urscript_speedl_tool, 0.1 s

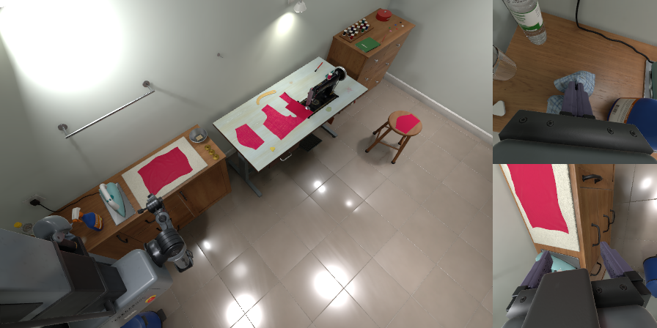R -611 1419 515, -33 85 41, 56 53 -63, 94. L -1198 1479 338, -41 80 43, 72 -1 69, 3. Base. Camera 1604, -2 88 48, 100 3 0

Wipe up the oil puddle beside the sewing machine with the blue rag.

speedl(in_tool([0.000, 0.000, 0.000, 0.00, 0.00, 0.00]), a=5) # right
rq_move(0) # right
speedl(in_tool([-0.170, -0.007, -0.151, 0.12, 0.02, -0.18]), a=5) # left
rq_move(255) # left
set_base([0.000, 0.000, 0.00])
